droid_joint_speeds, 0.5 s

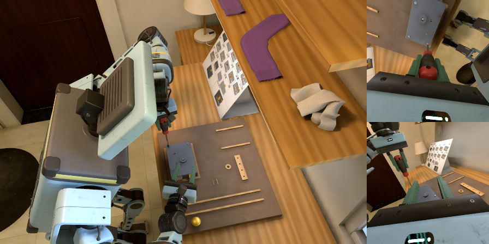R joints 93 71 -78 144 -143 2 -143, 388 -78 206, 33 94 -6, 94 -33 0, 46. L joints 142 37 -84 131 116 -93 17, 331 123 217, 0 1 -100, -98 -18 0, 33. Torso joints 359. Base. Camera 370 -632 1152, 3 63 -78, 99 -14 -7

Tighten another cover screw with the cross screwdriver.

[0.00, 0.00, 0.00, 0.00, 0.00, 0.00, 0.00, 0.58, 0.29, 0.02, -0.30, 0.00, 0.09, 0.23, 2.04, 0.82, -0.001, 0.000, 0.000, 0.000]
